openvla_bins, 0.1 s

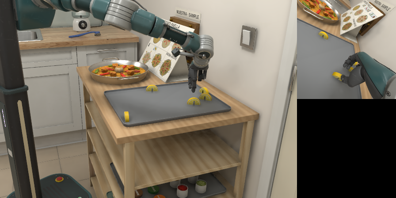R 187 -49 1289, -2 92 39, 3 -39 92, 26, tips 15 27 124, 24 67 125, 6 67 125, -10 40 66, -21 39 60. Base. Camera 519, 1 -92 -38

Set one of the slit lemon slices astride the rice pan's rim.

128 128 127 128 128 129 68 128 128 128 128 128 128 128 128 128 128 128 128 128 128 128 128 128 128
